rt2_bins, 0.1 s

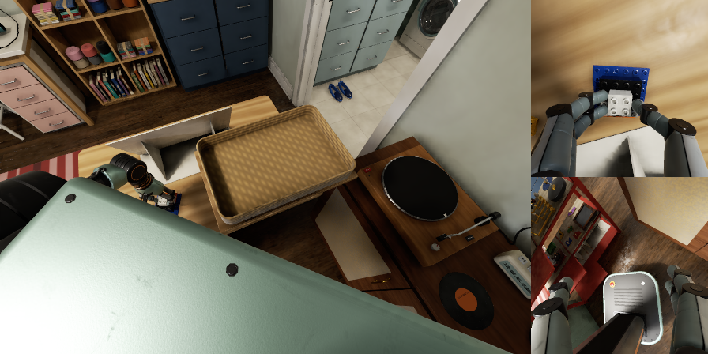R 170 -175 765, 48 34 -81, 0 -92 -39, 126, tips 0 -75 146, 12 74 147, -12 74 147. L 264 503 895, 0 0 -100, -38 92 0, 33, tips 0 26 145, 12 -24 146, -12 -24 146. Base. Camera 110 25 1669, 44 17 -88, 37 -93 0

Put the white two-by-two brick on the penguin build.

0 128 128 128 128 128 128 0 128 128 128 128 128 128 128 128 128 128 128 128 128 128 128 174 128 131 128 128 125 128 128 125 128 128 128 128
